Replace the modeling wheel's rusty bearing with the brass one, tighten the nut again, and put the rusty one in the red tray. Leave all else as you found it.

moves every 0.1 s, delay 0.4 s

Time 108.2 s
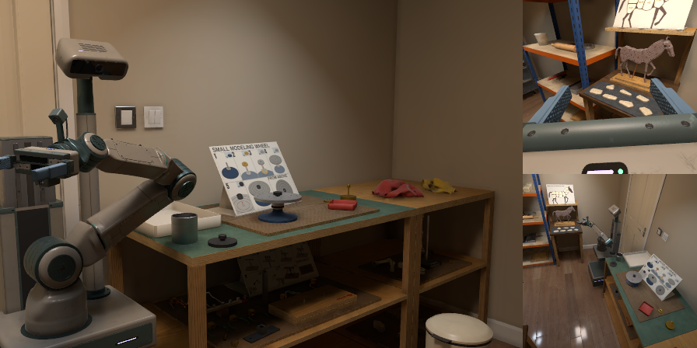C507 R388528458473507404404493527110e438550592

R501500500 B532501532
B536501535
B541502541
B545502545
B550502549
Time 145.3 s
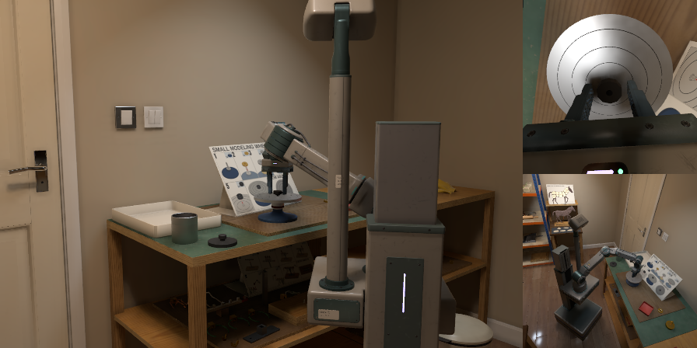C507 R515578702500600500412500548046e516526614

R501500500501555500500
R500500500501555499500e498504500
R500500500500555499500
R501499500500555500500e499503501
R501500500501555500500e501496499
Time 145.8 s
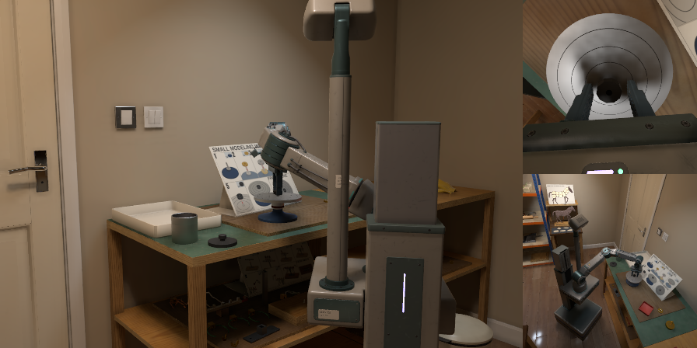C507 R515578702500600500490500599046e514531615

R500500500501555500500
R500500500500554500500
R500500500500541499500
R500500500500521499500
hold
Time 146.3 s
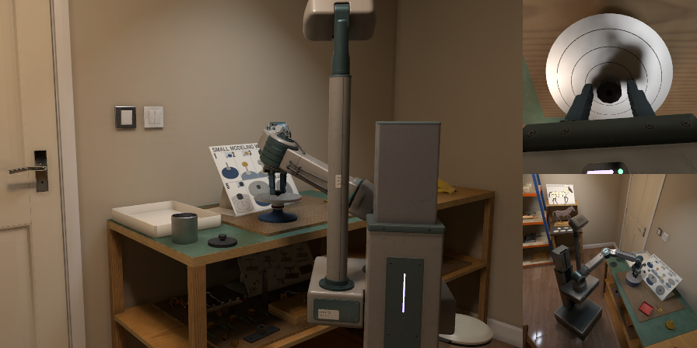C507 R515578702500600500576500564046e513533615

hold
R500500500500499500460
R500500500500499500460
R500500500500500500467
hold
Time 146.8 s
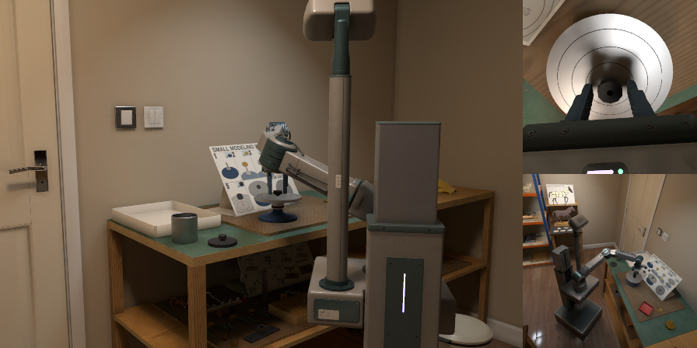C507 R515578702500600500597500522046e512534615

hold
R500500500500486501500
R500500500500466501500
R500500500500450501500
R500500500499446501500
R500499500499445501500
R500499500499445501500
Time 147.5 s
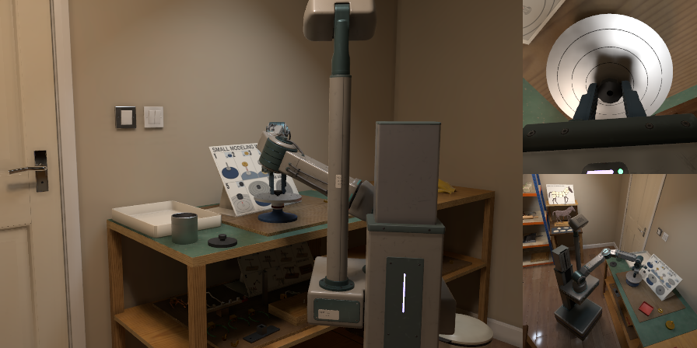C507 R515578702500600500596500529032e512534615

R500499500499445501500
R500499500499445501500
R501499500498445501500
R501499500498445501500
R501499500498445501500
